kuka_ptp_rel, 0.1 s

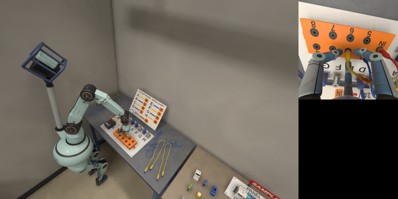R joints 43 17 115 9 42 -119, 302 -292 65, 0 0 -100, 36 93 0, 33, tips 0 -25 146, 21 12 147, -21 12 146. Torso joints 262. Base. Camera -207 -948 1191, 60 48 -64, 67 -74 7

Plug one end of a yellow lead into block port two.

PTP_REL {A1 0.05, A2 0.14, A3 -0.11, A4 0.01, A5 -0.02, A6 -0.06}
GRIP(24.7)
SET_thumb({thumb_x 0.0, thumb_y 2.5, thumb_z 0.0})
SET_index({index_x -2.2, index_y -1.0, index_z 0.0})
SET_middle({middle_x 2.0, middle_y -0.9, middle_z 0.0})
